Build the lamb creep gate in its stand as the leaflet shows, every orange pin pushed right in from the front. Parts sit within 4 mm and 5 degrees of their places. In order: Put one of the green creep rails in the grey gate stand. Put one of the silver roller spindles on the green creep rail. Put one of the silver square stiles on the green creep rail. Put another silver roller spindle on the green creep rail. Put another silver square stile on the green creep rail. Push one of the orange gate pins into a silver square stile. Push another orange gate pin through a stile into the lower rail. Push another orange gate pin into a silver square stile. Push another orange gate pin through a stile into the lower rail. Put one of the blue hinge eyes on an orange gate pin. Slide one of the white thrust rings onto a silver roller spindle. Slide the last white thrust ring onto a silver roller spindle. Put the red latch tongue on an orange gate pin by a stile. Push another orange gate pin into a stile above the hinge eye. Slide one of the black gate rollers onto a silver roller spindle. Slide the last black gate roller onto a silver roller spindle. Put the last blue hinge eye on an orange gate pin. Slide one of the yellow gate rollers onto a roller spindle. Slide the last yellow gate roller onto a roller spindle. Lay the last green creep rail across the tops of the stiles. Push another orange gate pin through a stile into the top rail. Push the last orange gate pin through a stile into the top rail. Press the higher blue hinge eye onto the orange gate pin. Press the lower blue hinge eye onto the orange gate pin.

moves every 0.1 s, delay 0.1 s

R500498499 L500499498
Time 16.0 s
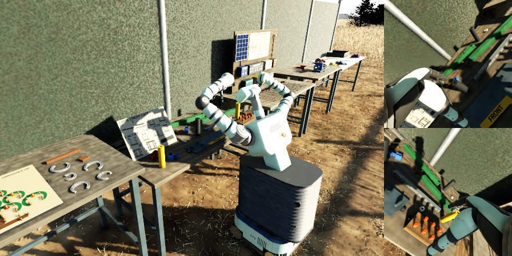C524 R622645738500600500435500576081t513490603i518589604m503590605e699643722 L545633678500600500565500424081t513510603i518411604m503410605e514615607

hold
Ri501500500
R501499498m501500500 L500498499
Ri502500500m502500500
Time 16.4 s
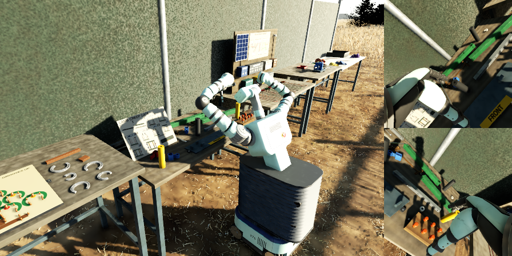C524 R622645738500600500435500576081t513490603i519589604m504590605e699643722 L545633678500600500565500424081t513510603i518411604m503410605e514615607

hold
hold
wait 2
Ri500499500 L500497497
Rt500506501i500491501m500494500 L495491492502500501500
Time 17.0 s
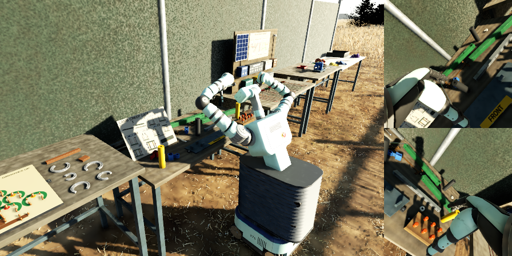C524 R622645738500600500435500576081t513490603i520588604m505590605e699643722 L545633678500600500565500424081t513510603i518411604m503410605e514615607

Rt500511501i500486501m500488500 L489484484503500502500
Rt500512501i500487500m500488500 L483476475504500502500
Rt500511500i500495500m500489500 L478471468506499503500
Rt500504500i500497500m500495500 L475472463506499504500
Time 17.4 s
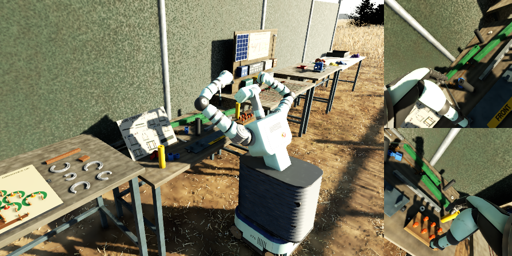C524 R622645738500600500435500576060t513502605i520574605m505576605e699642722 L538624668497600507566507425081t513510603i518411604m503410605e511614596

Rm500499500 L475475461505499504500
Rt500507500i500495500m500497500 L474478460505499505500
Rt500502500i500499500m500498500 L474482458504499505500
Rt500507500i500497500m500496500 L475487457503499505500e494517467
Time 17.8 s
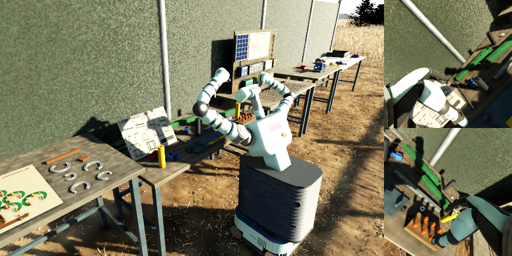C524 R622645738500600500435500576052t513507605i520571605m505573605e699643722 L526615651490598515566518427081t513510603i518411604m503410605e509618579

Rt500499500i500502500m501500500 L476491456503499505500e495519467
Rt500498500m500501500 L476497455502498504500e497521465
Rm500501500 L476501454501498504500
L477505455501498505500
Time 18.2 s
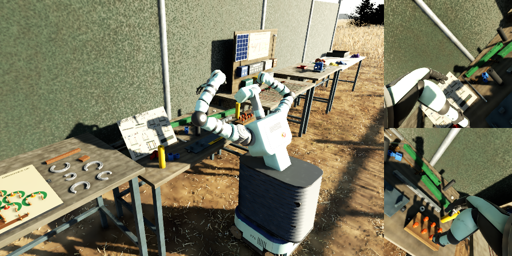C524 R622645738500600500435500576053t513507605i520573605m505573605e699642722 L514613632483597519566525429081t513510603i518411604m503410605e507628562

L478509456501498505500
L479512456499498504500
L480515457498499504500
L480518458499499504500
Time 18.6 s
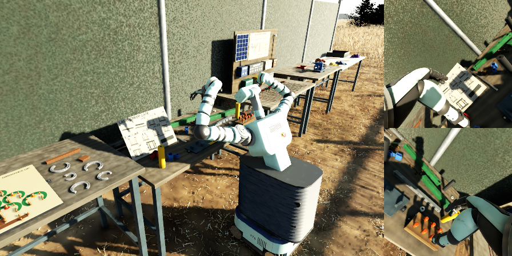C524 R622645738500600500435500576054t513506605i520573605m505573605e699643722 L503619613476595519565530430081t513510603i518411604m503410605e512641544

L480521459498498504500e527529461
L481522460497498504500
L483522462497499504500
L486519470498499503500
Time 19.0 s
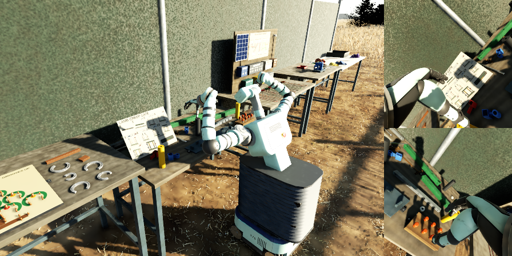C524 R622645738500600500435500576054t513506605i520573605m505572605e699643722 L494630595470594516565532431081t513510603i518411604m503410605e524655528

L490514479498499502500
L495506489
hold
hold
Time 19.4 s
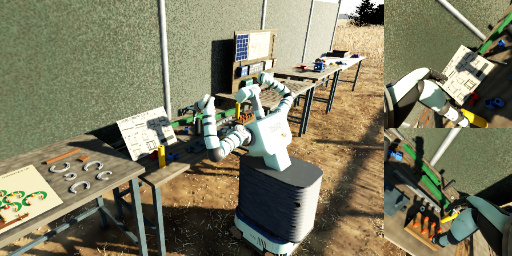C524 R622645738500600500435500576054t513506605i520573605m505572605e699643722 L491634589468594514565532431081t513510603i518411604m503410605e527660525

hold
hold
L501499499
R502498499
R502497499
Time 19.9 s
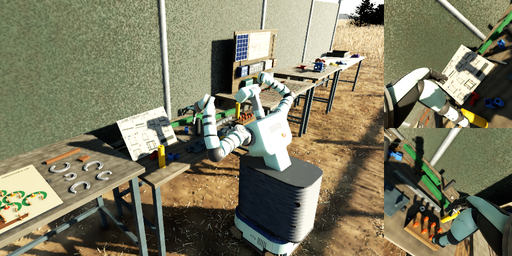C524 R622645738500600500435500576054t513506605i520573605m505572605e699642722 L491634589468594514565532431081t513510603i518411604m503410605e527660525

hold
hold
hold
B503502502
B513508509
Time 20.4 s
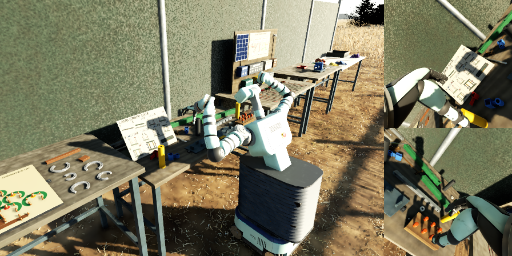C524 R622645738500600500435500576054t513506605i520573605m505572605e698643722 L491634589468594514565532431081t513510603i518411604m503410605e527660525

B525517518
B535525526
B542529530
B545531532
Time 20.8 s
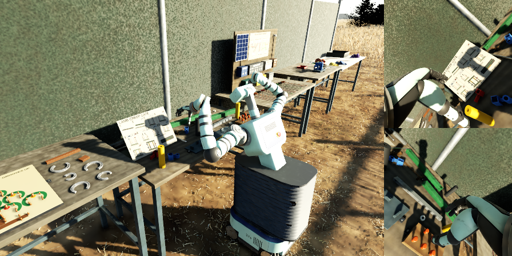C524 R599645740500600500430500571054t513506605i520573605m505573605e671643731 L477634584467594511569532435081t513510603i518411604m503410605e515660522

B542529530
B535524525
B525517518
B512509510
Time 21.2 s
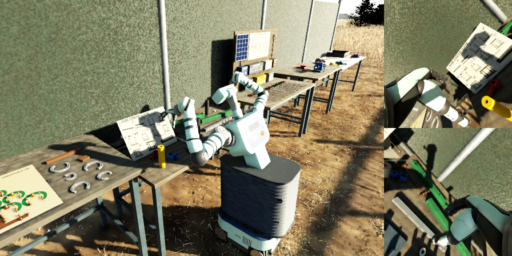C524 R565645741501600500424501565054t513506605i520573605m505573605e643642737 L457634575467594509574532441081t513510603i518411604m503410605e503660516

hold
hold
hold
hold
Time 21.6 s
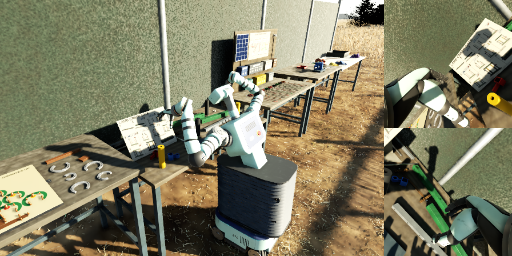C524 R564644740500600500424500565054t513506605i520573605m505572605e641642737 L457633573466594508575533442081t513510603i518411604m503410605e503660516

hold
hold
hold
hold
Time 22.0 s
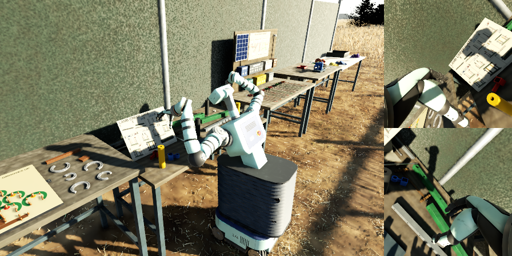C524 R562645740500600500424500565054t513506605i520573605m505572605e641643737 L456634573466594508575532442081t513510603i518411604m503410605e502660516

hold
R491505504499500499500
R481512508499501498500
R470519512499502498500
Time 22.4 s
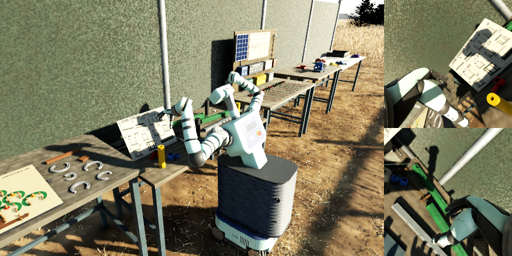C524 R560647742501600499424502565054t513506605i520573605m505573605e635645741 L456634573466594508575532442081t513510603i518411604m503410605e502660516

R463524516499502498500
R460526518499502498500
R460526519499503498500
R460527519500503499500e457526508
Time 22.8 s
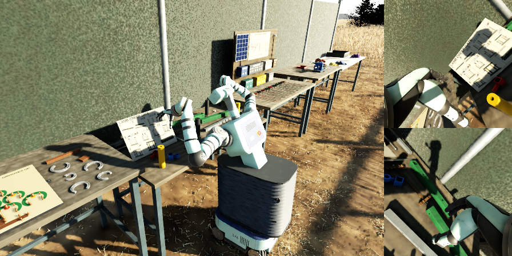C524 R543658749505600496426506567054t513506605i520573605m505573605e618654747 L456634573466594508575532442081t513510603i518411604m503410605e502660516

R460527519500503500500e458529505
R460527520500503500500e458528501
R460528520501503500500
R461527519502503501500
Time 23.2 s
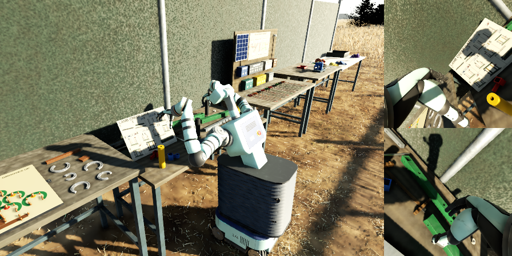C524 R525670759507600495429509570054t513506605i520573605m505573605e600665748 L456634573466594508575532442081t513510603i518411604m503410605e503660516

R460527518502503502500
R460527517502503502500
R459527516502503502500
R459527515502503503500
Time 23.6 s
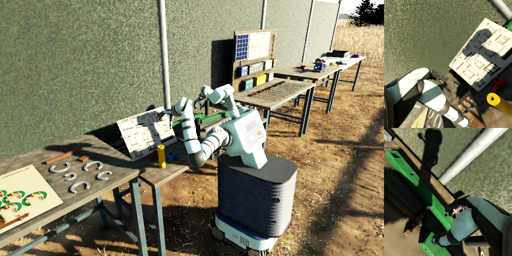C524 R507683767506600496433507574054t513506605i520573605m505573605e584673744 L456634573466594508575532442081t513510603i518411604m503410605e503660516

R458527513502503503500
R458526511503503503500
R459525509503502504500
R468519506502502504500
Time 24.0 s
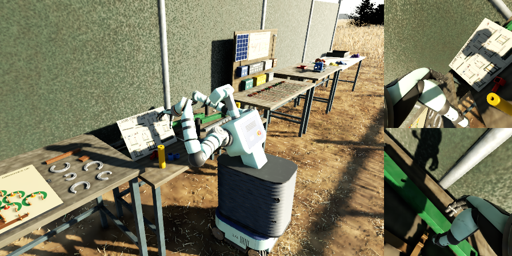C524 R488695773503600498436504576054t513506605i520573605m505573605e568675736 L456634573466594508575532442081t513510603i518411604m503410605e503660516

R479512503502502503500
R491505502
hold
R502498500
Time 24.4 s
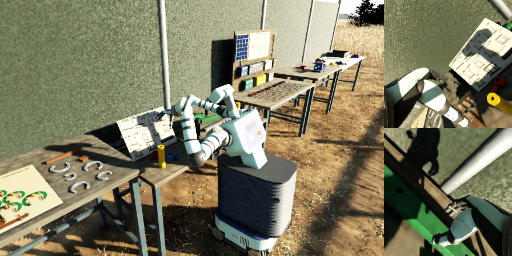C524 R479701774501600500437501578054t513506605i520573605m505573605e563674733 L456634573466594508575532442081t513510603i518411604m503410605e503660516

hold
R502500500
R502510499
R503520499
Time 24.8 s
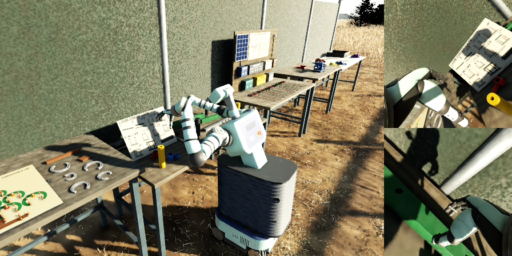C524 R479701774500600500437500578054t513506605i520573605m505573605e563676733 L456634573466594508575532442081t513510603i518411604m503410605e503660515

R503522499
R502519500
R501514500
R502509499
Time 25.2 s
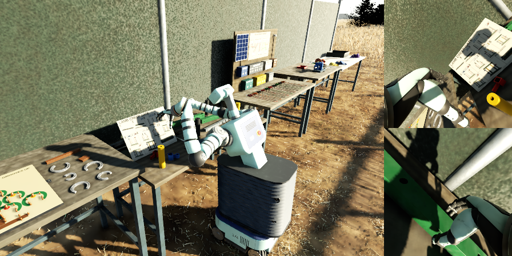C524 R479711774500600500437500578054t513506605i520573605m505573605e564680733 L456634573466594508575532442081t513510603i518411604m503410605e503660516

R502503499
hold
R502499499
hold
Rt501506500i498494500m498494500
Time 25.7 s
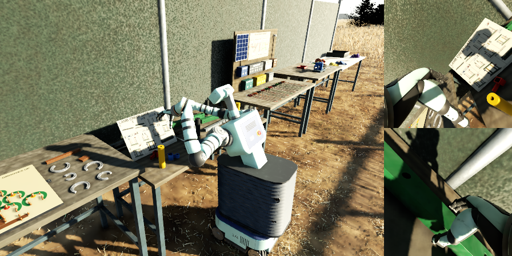C524 R480713774500600500437500578054t513506605i520573605m505572605e565681733 L456634573466594508575532442081t513510603i518411604m503410605e503660516

Rt502519500i498486501m498487501
Rt502521500i499488501
Rt502517499i500488500m499488500
Rt503527496i500487499m500487499
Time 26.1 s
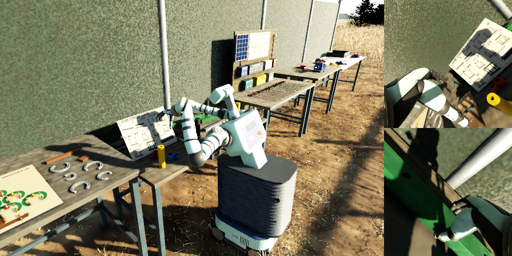C524 R480713774500600500437500578036t514515606i518563607m503563607e565681733 L456634573466594508575532442081t513510603i518411604m503410605e503660516

Rt503531493i500486499m500486499
Rm500485498
Rt502532493i499486498
R501500500t501532492m500485496
Rt500532492
hold
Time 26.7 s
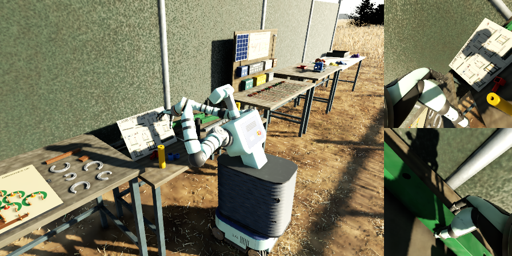C524 R480713774500600500437500578034t513516607i519563608m502563609e565681733 L456634573466594508575532442081t513510603i518411604m503410605e503660516

hold
R502499501
R502496501
R502490500
R501482500
R501473499500500501500
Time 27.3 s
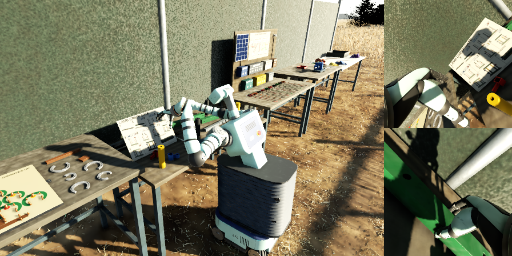C524 R479711775501600500437500578034t513517607i519563608m502563610e564680733 L455634574466594508575532442081t513510603i518411604m503410605e503660516

R503468498
R503466498
R502469498
R502481499
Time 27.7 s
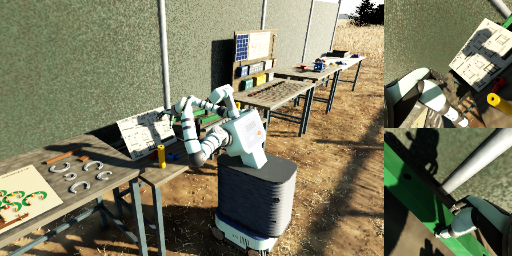C524 R479699774500600500437500578034t513517607i519563608m502563610e563674733 L456634573466594508575532442081t513510603i518411604m503410605e503660515

hold
hold
hold
hold
hold
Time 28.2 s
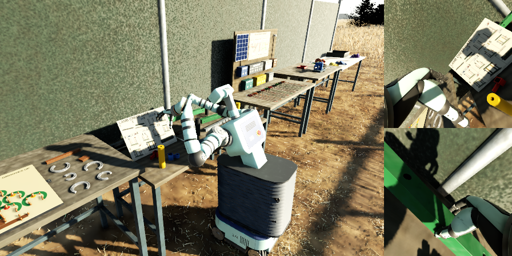C524 R479698774500600500437500578034t513517607i519563608m502563610e563674733 L456634573466594508575532442081t513510603i518411604m503410605e503660515

R503495498
R503494498
R503494498
hold
hold
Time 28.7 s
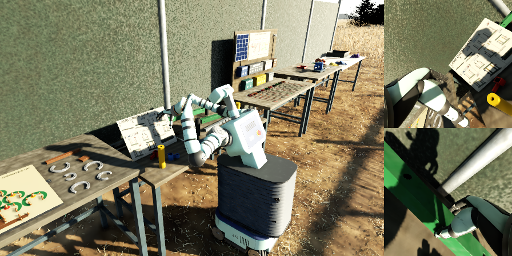C524 R480698774500600500437500578034t513517607i519563608m502563610e563674733 L456634573466594508575532442081t513510603i518411604m503410605e503660515

hold
R506487495
R510477491
R514468486
R518462482
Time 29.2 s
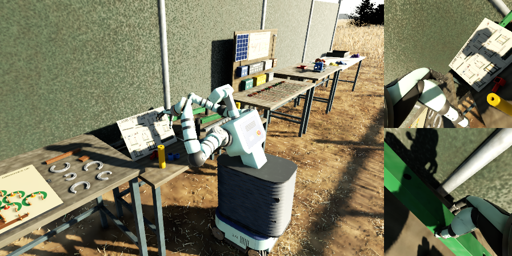C524 R482693772500600500437500578034t513517607i519564608m502563610e566674735 L456634573466594508575532442081t513510603i518411604m503410605e503660515

R519459481500499500500e509489507
R519459480e508487506
R520460478e506488504
R521461476500499500500e506488504
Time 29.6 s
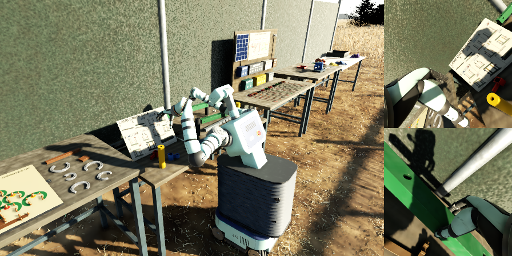C524 R489678763499600500436499577034t513517607i519564608m502563610e570669739 L456634573466594508575532442081t513510603i518411604m503410605e503660516

R522465474e508488504
R522470472500498500500e509489504
R518479475e508491504
R514488480500498500500e507495503
